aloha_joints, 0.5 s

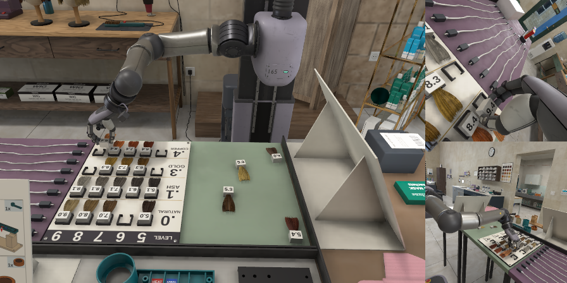R joints 145 97 35 98 -132 -93 92, 386 -542 919, -1 1 -100, 1 -100 -1, 23, tips 13 21 104, 20 57 105, 5 56 105, -8 35 50. Torso joints 751. Base. Camera 1108 -225 1433, -82 0 -58, -1 100 1
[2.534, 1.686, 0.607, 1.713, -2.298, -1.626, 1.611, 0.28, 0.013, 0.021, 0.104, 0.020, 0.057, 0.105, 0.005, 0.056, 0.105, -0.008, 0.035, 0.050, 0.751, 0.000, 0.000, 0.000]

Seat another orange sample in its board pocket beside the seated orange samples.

[2.517, 1.677, 0.591, 1.623, -2.299, -1.539, 1.563, 0.10, 0.012, 0.026, 0.103, 0.019, 0.055, 0.104, 0.005, 0.053, 0.105, -0.008, 0.035, 0.050, 0.751, 0.000, 0.000, 0.000]
